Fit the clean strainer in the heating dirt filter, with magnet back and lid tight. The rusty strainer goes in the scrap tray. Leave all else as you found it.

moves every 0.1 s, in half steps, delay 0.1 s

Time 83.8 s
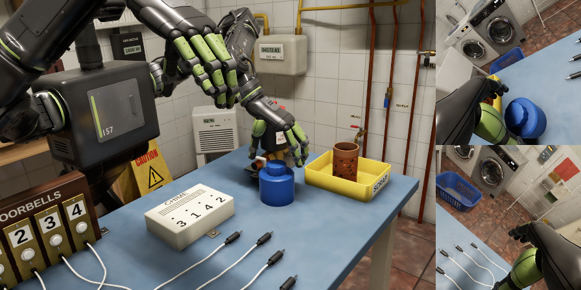C522 R491524367500600500580500440096t515488623i521606624m504606625r487607622l472604602e411523375 L526581427500600500412500547096t515509624i521398625m504397626r488397622l472398603e513514513

L498536502
L500516502
L498504502
hold
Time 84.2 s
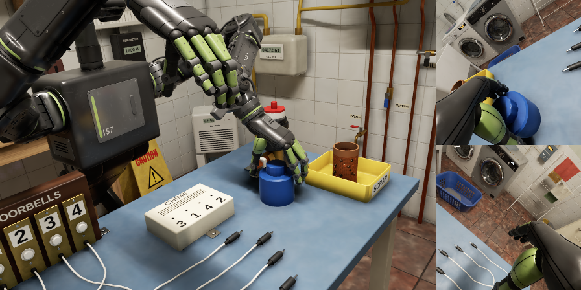C522 R491524367500600500580500440096t515488623i521606624m504606625r487607622l472604602e411523375 L525589427500600500412500547096t515509624i521398625m504397626r488397622l472398603e515518511

hold
Lt500492500i500506500m500505499r500505500l500504502
Lt500486500i500513500m500511499r500512500l500509504
Lt500487500i500512500m500512500r500511500
Lt500488500m500513500r500511500l500506503
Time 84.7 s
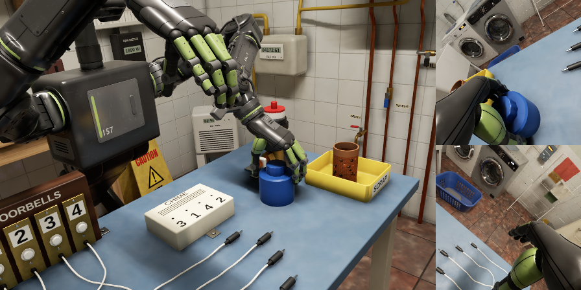C522 R491524367500600500580500440096t515488623i521606624m504606625r487607622l472604602e411523375 L525589427500600500412500547077t515499624i521407625m504405625r488405622l472404607e515518511

Lt500500501i500496500m500512500r500511500l501511502
Lt500490500i500504500m500501500r500504500l501505502
Lt500479500i500509501m500501500
Lt500471498i500513500m500502499
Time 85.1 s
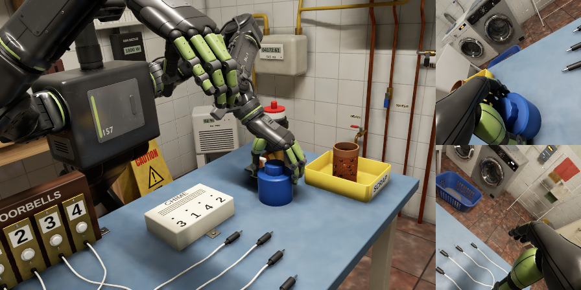C522 R491524367500600500580500440096t515488623i521606624m504606625r487607622l472604602e411523375 L525589427500600500412500547076t516500624i521407625m504411625r488416622l473413609e515518511

L500496502t501475499m501507500
L500484502500498500500t501477499i499514501r500503500
L500470502500496500500t501478499i499514501
L499454504500486500500
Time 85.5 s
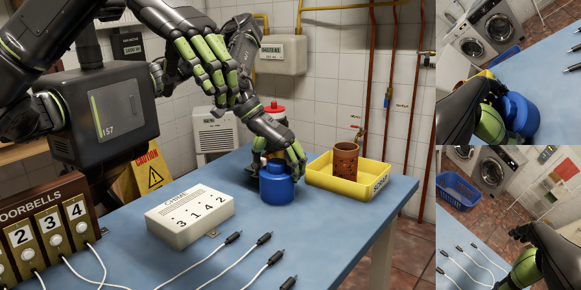C522 R491524367500600500580500440096t515488623i521606624m504606625r487607622l472604602e411523375 L525588427500600500412500547073t515495625i521407625m504407625r487413622l473412609e515517511

L499440508500470500500
L500420518500450500500e470454482
L500408530502434500500e460446479
L503406543502422498500e460452479
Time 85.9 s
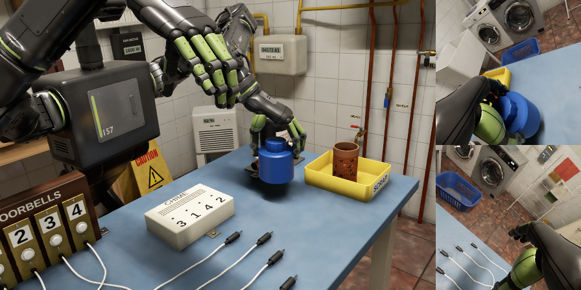C522 R491524367500600500580500440096t515488623i521606624m504606625r487607622l472604602e411523375 L526573430500600500402500520073t515495625i521408626m504407625r487414622l473412609e511511510

L504412551500416498500e464460479
L507420557500414500500e468466482
L508426564502412500500e472474484
L507432569502412500500e479482489
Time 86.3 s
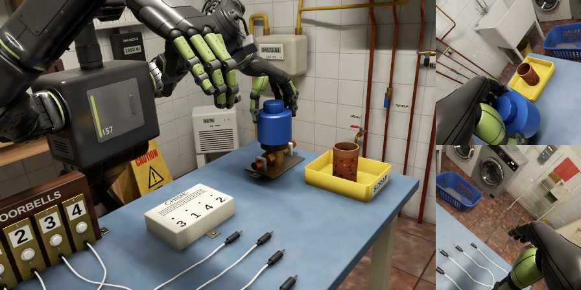C522 R491524367500600500580500440096t515488623i521606624m504606625r487607622l472604602e411523375 L527555441500600499409500458073t515495625i521408626m504407625r487414622l473412609e503501506

L507436571502414500500e480482496
L508440580502414500500e464462501
L509448586502416500500e441446501
L510460584500426498500e445452505
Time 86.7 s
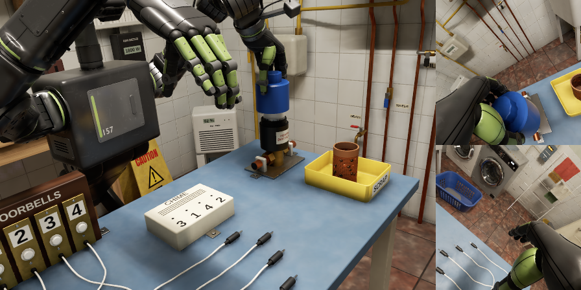C522 R491524367500600500580500440096t515488623i521606624m504606625r487607622l472604602e411523375 L529542456500600500453500412073t515495625i521408626m504407625r487414622l473412609e497495506

L509478576500438498500e465468510
L507510555500452500500e495492507
L506534531500466500500e518512504
L504540513502480500500e528520504
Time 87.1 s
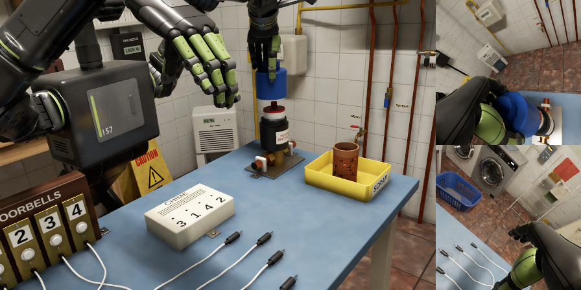C522 R491524367500600500580500440096t515488623i521606624m504606625r487607622l472604602e411523375 L530539469500600499491499400073t515495625i521408626m504407625r487414622l473412609e489487508

L501530504502490500500e528518506
L498516502500496500500e518512504
hold
hold
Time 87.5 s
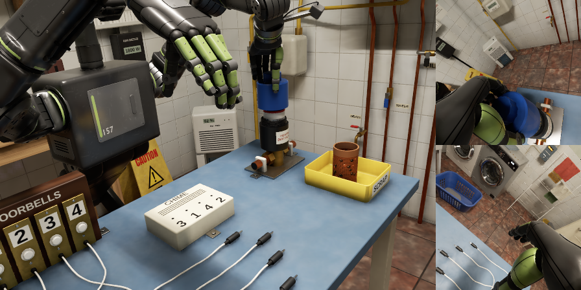C522 R491524367500600500580500440096t515488623i521606624m504606625r487607622l472604602e411523375 L531547471500600500501500400073t515495625i521408626m504407625r487414622l473412609e494491510

hold
L500510498500492500500
L501524496500482500500
L500528498500482500500
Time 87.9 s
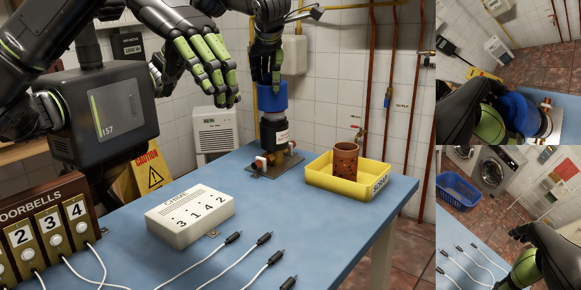C522 R491524367500600500580500440096t515488623i521606624m504606625r487607622l472604602e411523375 L531548470500600500506500400073t515495625i521408626m504407625r487414622l473412609e495491509

L500526502500484500500e522522499
L499524504e524522505
L499520504e518516504
L498510502e510508501
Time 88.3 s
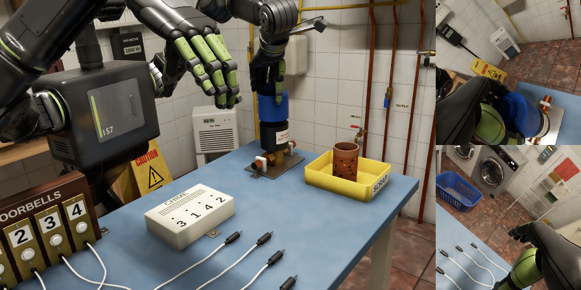C522 R491524367500600500580500440096t515488623i521606624m504606625r487607622l472604602e411523375 L531555470500600500515500401073t515495625i521408626m504407625r487414622l473412609e499495509

L498502502
hold
hold
hold
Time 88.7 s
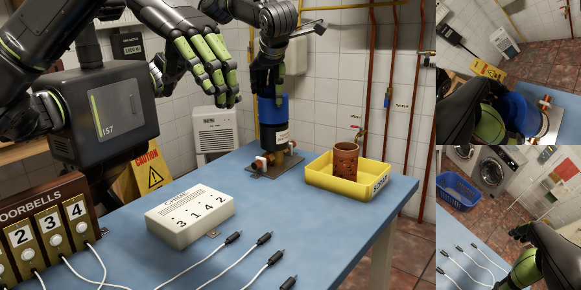C522 R491524367500600500580500440096t515488623i521606624m504606625r487607622l472604602e411523375 L531556470500600500515500401073t515495625i521407626m504407626r487414622l473412609e500496509

L498498500500528500500
L496500499500558500500
L496500499500584500500
L496500501500602500500e489476553
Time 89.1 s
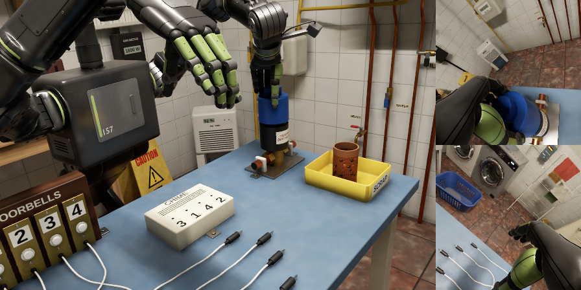C522 R491524367500600500580500440096t515488623i521606624m504606625r487607622l472604602e411523375 L531556470500600500486500401073t516495625i521407626m504407626r487414622l473412609e499495511

L496500501500610500500
L496498501500612500500
L496498503500610502500e524516598
L496498503500610500500
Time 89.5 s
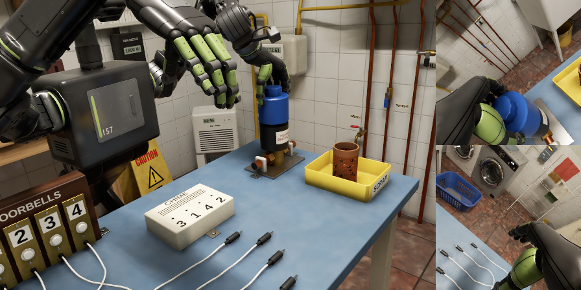C522 R491524367500600500580500440096t515488623i521606624m504606625r487607622l472604602e412523375 L530556470500600500418500443072t516495625i521407626m504407626r487414622l473412609e499491526

L496498503500610500500e539558610
L495498505500610500500
L495498507500610502500t499478498i499515500m500509499r501502500
L495498507500610502500
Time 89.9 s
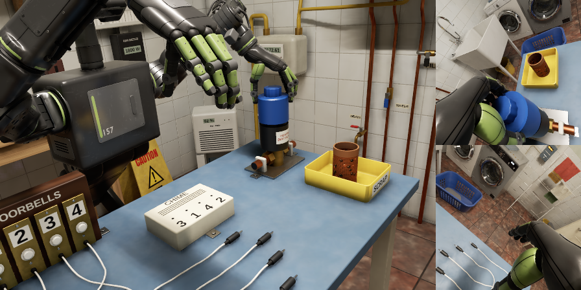C522 R491524367500600500580500440096t515488623i521606624m504606625r487607622l472604602e412523375 L530556470500600500402500522072t517495625i521407626m504407626r487414622l473412609e506502549

L497498508500604502500e509568576
L497496508500598502500e505556555
L497496508500596502500t497480498i499517500r501504500
L497496506500594502500e521558511
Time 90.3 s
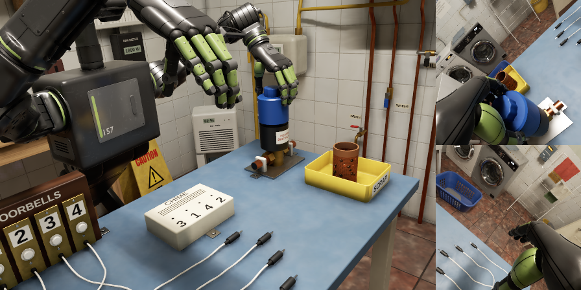C522 R491524367500600500580500440096t515488623i521606624m504606625r487607622l472604602e411523375 L530556471501600501446500584072t517494625i521406625m504406625r488413622l473412609e509516566

L497496506500594502500e532564488
L499496508500600502500e539564467
L501496508499600504500e534544452
L499496506499588504500e527518445
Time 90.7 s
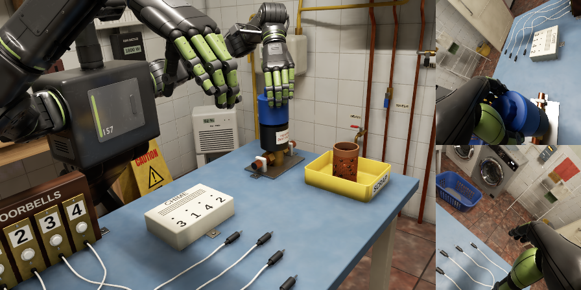C522 R491524367500600500580500440096t515488623i521606624m504606625r487607622l472604602e411523375 L530557471501600500515500599072t515494624i521406625m503406625r488413622l473412609e515529564

L499494506500566502500
L499494506500536502500
hold
hold
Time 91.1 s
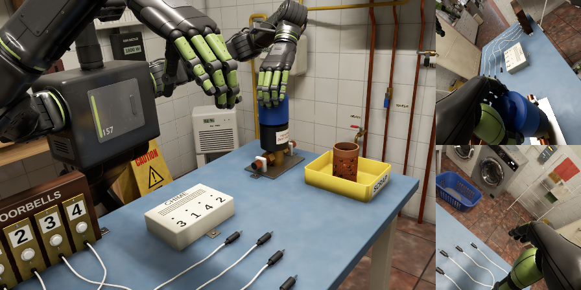C522 R491524367500600500580500440096t515488623i521606624m504606625r487607622l472604602e411523375 L530557471501600499552500585072t514494624i521407625m503406625r488413622l473412609e519532556

Lt501482499i499515501m501509499r501503500l500499500
Lt500492500i500507501m500504500r500501500l499500500
Lt500501500i500499500m500499500r500499500l500499500
Lt500503500i500498500m500498500r500498500l500497499
Lt500505500i500496500m500496500r500496500l500495498
L498496504t501514500i500493500m500490500r501487500l500491496
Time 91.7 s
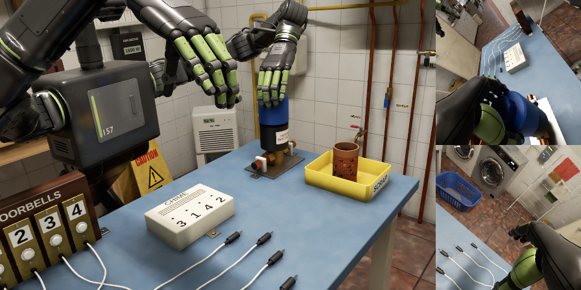C522 R491524367500600500580500440096t515488623i521606624m504606625r487607622l472604602e411523375 L530557472501600499552500585076t514495624i521404625m503404625r487411622l473412609e519532555

Lt501514499i500493499m501489499r501485499l500490496
Li500496500m501493500r500489499l500491496
Lm501500500
Ll500497498
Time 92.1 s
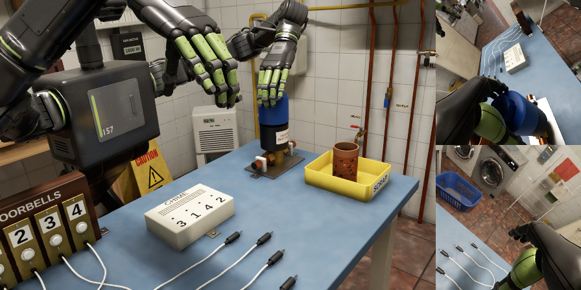C522 R491524367500600500580500440096t515488623i521606624m504606625r487607622l472604602e412523375 L531556472500600499552500585096t515510624i521396624m504393625r488396621l472400604e519532555

Lm500502500
L496498499500498500500
L492498497502496500500
L494498497502480500500l499497498
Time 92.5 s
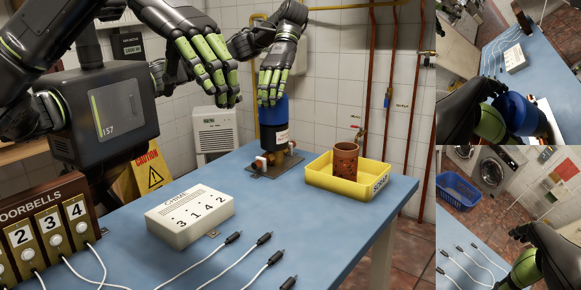C522 R491524367500600500580500440096t515488623i521606624m504606625r487607622l472604602e412523375 L530556472500600499552500586096t515511623i521396625m504395625r488395621l473400604e519532555

L496498499500458500500
L498498502500432498500
L496498501500412498500e478490548
L496498499500404500500
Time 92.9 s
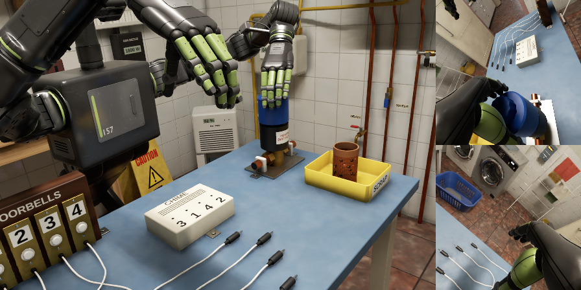C522 R491524367500600500580500440096t515488623i521606624m504606625r487607622l472604602e411523375 L530557472500600501524499597096t515511623i521396625m504395625r487395621l473400605e517532561

L496498498500402500500
L497498496500402500500e490470501
L497498496500402500500
L499496496500398498500
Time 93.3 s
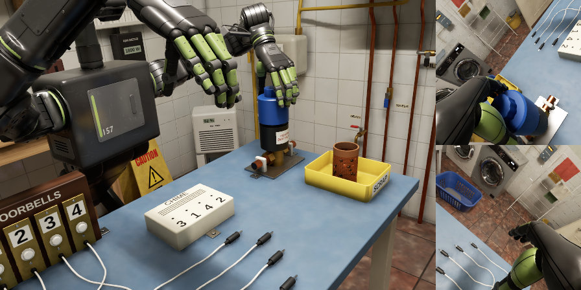C522 R491524367500600500580500440096t515488623i521606624m504606625r487607622l472604602e412523375 L529557471500600501453499588096t515511623i521396625m504395625r487395621l473400605e513527565

L499498496500394498500
L499498496500390500500e504440420
L501498496500388500500
L501498496500388498500e489434400
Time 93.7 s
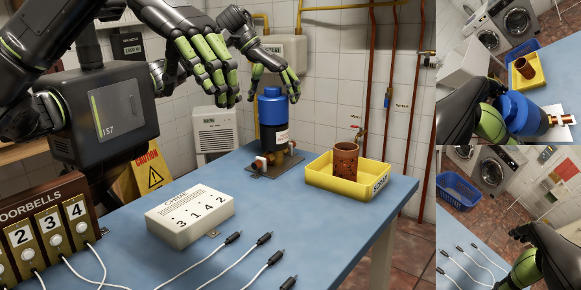C522 R491524367500600500580500440096t515488623i521606624m504606625r487607622l472604602e412523376 L530557471500600500405500530096t515511623i521396625m504395625r487395621l473400605e514517554

L499500496502390500500e467418397
L498498500502390500500e454420399
L500496502500388498500e458444402
L502498500500388498500e471474410
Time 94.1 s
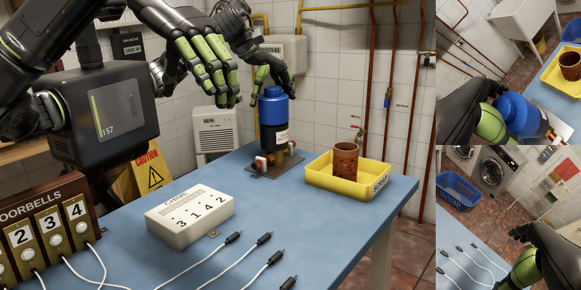C522 R491524367500600500580500440096t515488623i521606624m504606625r487607622l472604602e412523375 L530557470500600500414500449096t515511623i521396625m504395625r487395621l473400605e508501533

L502498500500390500500e484494419
L502500502500394500500e484500432
L501498506500412500500
L499498508500434500500e496506469
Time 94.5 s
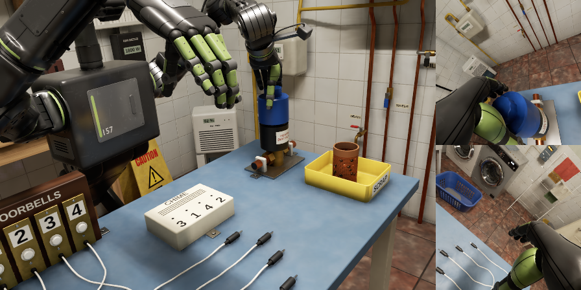C522 R491524367500600500580500440096t515488623i521606624m504606625r487607622l472604602e411523375 L531557470500600500480500402096t515511623i521396625m504395625r487395621l473400605e503497515

L497498506500464500500e496500483
hold
hold
L500500502
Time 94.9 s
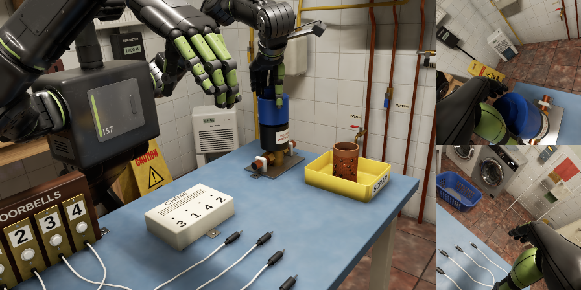C522 R491524367500600500580500440096t515488623i521606624m504606625r487607622l472604602e411523375 L531556471500600500511500401096t515511623i521396625m504395625r487395621l473400605e502497511

hold
hold
hold
L498500502
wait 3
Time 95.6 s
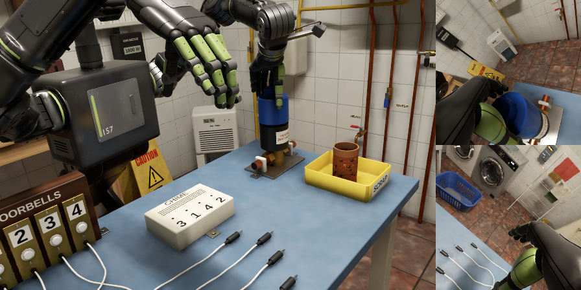C522 R491524367500600500580500440096t515488623i521606624m504606625r487607622l472604602e411523375 L531557471500600500511500401096t515511623i521396625m504395625r487395621l473400605e502498511

Lt500485501i500515501m500512500r500513500l500511505
hold
Lt500488500i500511500m500512500r500512500l500512503
Lt500501500i500499500m500512500r500512500l500505501
Lt500503500i500497500m500512500r500511500l499502500
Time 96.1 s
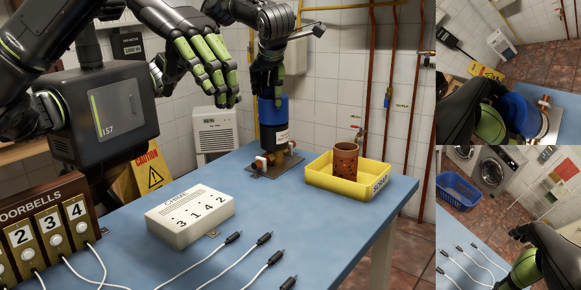C522 R491524367500600500580500440096t515488623i521606624m504606625r487607622l472604602e411523375 L531557471500600500511500401076t515499624i521408625m504407625r488408621l473412610e502498511

Lt500491500i500504500m500499500r500502500l499495499
Lt501478499i500511500m500502499
Lt501467498i499516500m500506499
L498498502500514500500t501467497i499517500m500510499
